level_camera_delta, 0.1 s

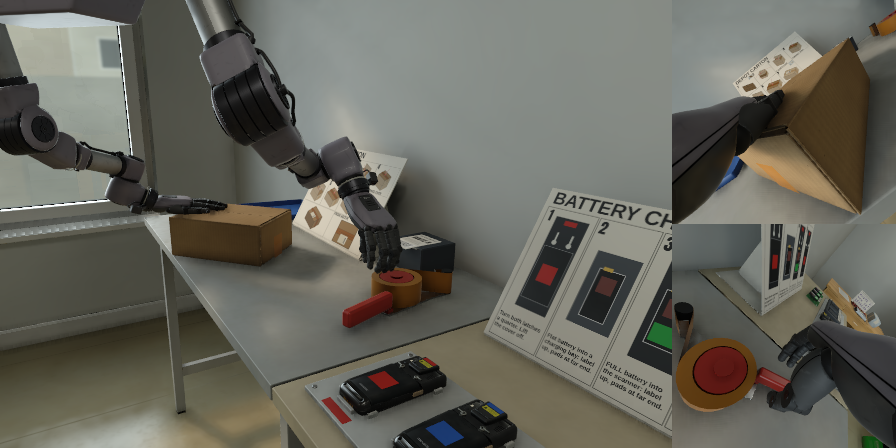R 85 324 908, -2 100 0, 63 1 -78, 46, tips 15 16 124, 23 77 125, 5 77 125, -14 78 122, -35 78 110. L -398 382 1316, 42 89 16, -83 45 -32, 29, tips 53 -104 74, 30 -144 97, 5 -154 101, -20 -145 97, -44 -122 85. Base. Camera 434, 0 26 96, 100 -1 0

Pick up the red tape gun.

R500501499500500500499t500500500i500500500m500500500r500500500l500500500 L498503498500500501496t498500500i500502503m500502503r501503504l500501501
